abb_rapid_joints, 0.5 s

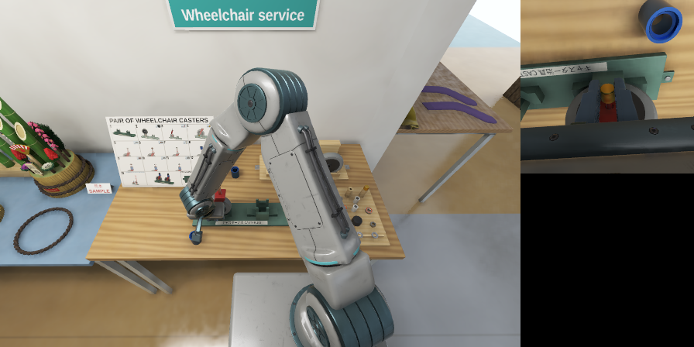R joints -23 46 33 122 -82 34 122, 384 322 73, 26 0 -97, 0 100 0, 16. Torso joints 602. Base. Head 0 51. Camera 0 151 799, 63 0 -78, 0 -100 0
MoveAbsJ [-22.7,45.8,33.1,121.9,-82.3,33.7,122.2], vmax, fine, tool0;
g_MoveTo 15.9;
Set_torso [601.7];
Set_base [0.0,0.0,0.0];
Set_head [0.0,51.0];

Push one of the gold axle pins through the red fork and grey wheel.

MoveAbsJ [-21.2,46.7,32.9,119.2,-80.2,33.8,117.5], vmax, fine, tool0;
g_MoveTo 0.1;
Set_base [-0.1,0.0,0.0];
